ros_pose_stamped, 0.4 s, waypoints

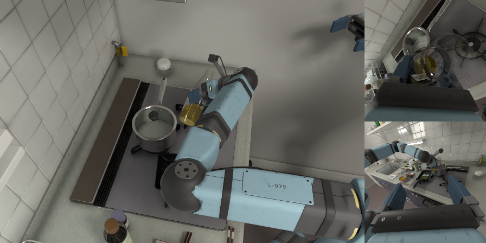R 483 -92 411, 22 97 -7, 98 -22 -4, 94. L 645 325 239, 58 45 -68, -5 -81 -58, 63. Camera 124 743 975, 51 -34 -79, -56 -83 0
right_pose: {position: {x: 0.4828, y: -0.0921, z: 0.4113}, orientation: {x: -0.579, y: -0.447, z: -0.523, w: 0.438}}
right_gripper: {position: 0.0940}
left_pose: {position: {x: 0.6450, y: 0.3253, z: 0.2388}, orientation: {x: -0.909, y: 0.115, z: -0.281, w: 0.285}}
left_gripper: {position: 0.0630}

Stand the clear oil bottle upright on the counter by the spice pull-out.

right_pose: {position: {x: 0.4825, y: -0.0923, z: 0.4115}, orientation: {x: -0.579, y: -0.447, z: -0.523, w: 0.438}}
left_pose: {position: {x: 0.7281, y: 0.2051, z: 0.2341}, orientation: {x: -0.925, y: 0.048, z: -0.327, w: 0.187}}
left_gripper: {position: 0.0531}
